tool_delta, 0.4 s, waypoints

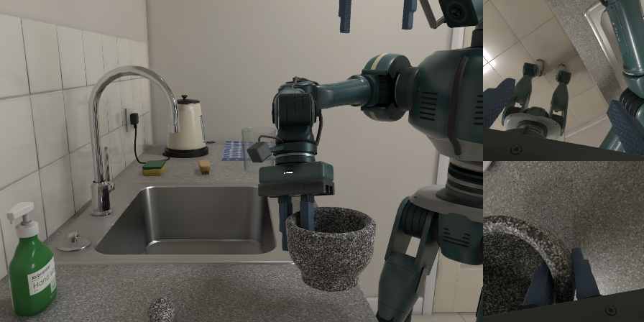R 85 271 595, 0 92 -39, -84 21 50, 21. L 239 -66 785, 0 100 0, -70 0 71, 110. Camera 1277, 0 23 97, 100 0 0

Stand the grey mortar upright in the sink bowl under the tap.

R436617447492507537481 L498500500500500500500
